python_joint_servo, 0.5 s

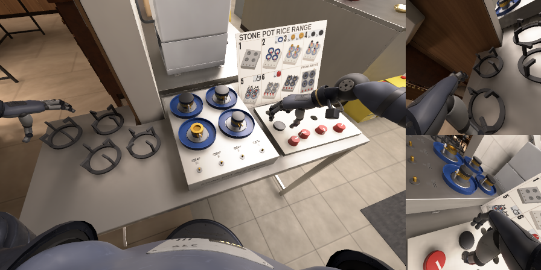R joints 86 61 -98 92 113 -49 -45, 551 -265 52, 0 0 -100, 45 89 0, 62, tips 15 8 124, 23 85 126, 6 85 125, -10 40 66, -21 39 59. L joints 69 96 -82 82 125 -51 -55, 434 587 70, 0 -1 -100, -89 45 -1, 96, tips 15 35 107, 21 -129 108, 4 -129 109, -12 -130 106, -31 -124 84. Torso joints 644. Base. Camera 122 7 526, 58 5 -82, 9 -100 0
right.servo_j([1.503, 1.067, -1.715, 1.598, 1.981, -0.853, -0.778])
right.gripper.move(0.062)
right.move_thumb(0.015, 0.008, 0.124)
right.move_index(0.023, 0.085, 0.126)
right.move_middle(0.006, 0.085, 0.125)
right.move_ring(-0.010, 0.040, 0.066)
right.move_little(-0.021, 0.039, 0.059)
left.servo_j([1.199, 1.671, -1.435, 1.429, 2.179, -0.898, -0.952])
left.gripper.move(0.096)
left.move_thumb(0.015, 0.035, 0.107)
left.move_index(0.021, -0.129, 0.108)
left.move_middle(0.004, -0.129, 0.109)
left.move_ring(-0.012, -0.130, 0.106)
left.move_little(-0.031, -0.124, 0.084)
torso.move(0.644)
base.move(0.000, 0.000, 0.000)

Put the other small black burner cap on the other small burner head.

right.servo_j([1.483, 1.061, -1.715, 1.589, 1.978, -0.838, -0.789])
right.gripper.move(0.045)
right.move_thumb(0.015, 0.020, 0.124)
right.move_index(0.023, 0.074, 0.126)
right.move_middle(0.006, 0.073, 0.125)
left.move_ring(-0.013, -0.130, 0.105)
